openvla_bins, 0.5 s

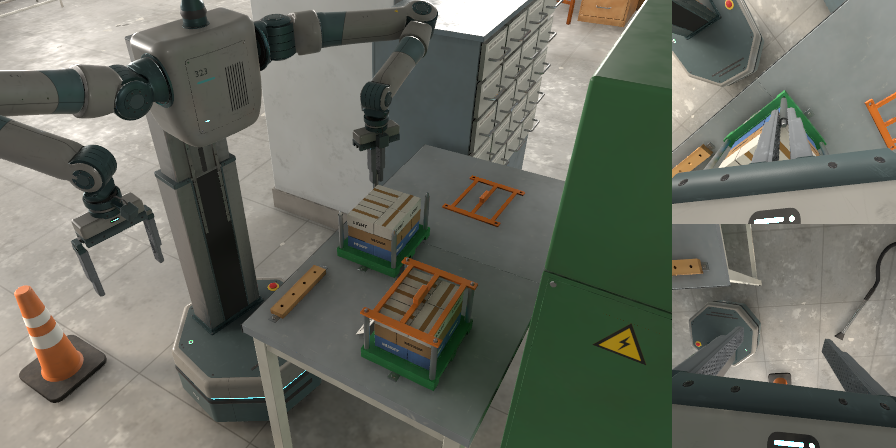R -439 102 1193, 4 79 61, -71 46 -54, 128. L 120 -139 1672, 4 80 60, 89 -30 33, 13. Base. Camera 1070, -4 -79 -61

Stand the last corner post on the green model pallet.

128 128 128 128 128 128 255 129 136 134 128 128 128 0 128 128 128
